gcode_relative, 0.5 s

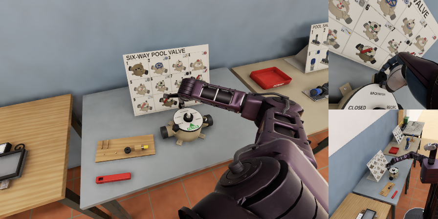R 475 -424 923, 0 1 -100, 74 -67 -1, 7, tips 3 25 103, 16 54 105, 5 38 52, -9 36 47, -18 35 43. Base. Camera 114 -51 1463, 53 -40 -75, -61 -79 0

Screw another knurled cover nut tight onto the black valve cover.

G91 G1 X1.3 Y0.2 Z-0.4 A-0.2 B-0.2 C-16.4 S0.0
M100 (thumb) 2.9 0.4 -1.4
